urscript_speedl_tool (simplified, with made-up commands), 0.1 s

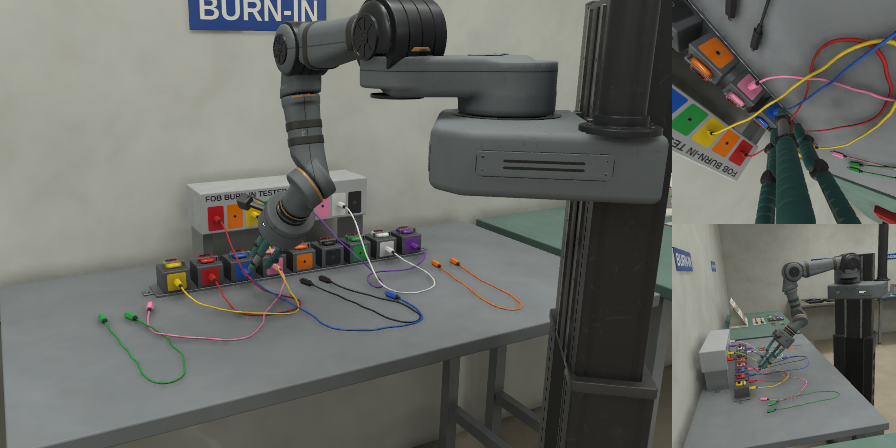R -164 447 1334, -40 70 59, 39 72 -58, 28. Base. Camera 526, 0 26 96, 100 0 0

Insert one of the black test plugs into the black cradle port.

speedl(in_tool([0.091, 0.045, -0.121, -0.03, -0.18, -0.14]), a=5)
rq_move(199)
set_base([0.000, 0.000, 0.00])
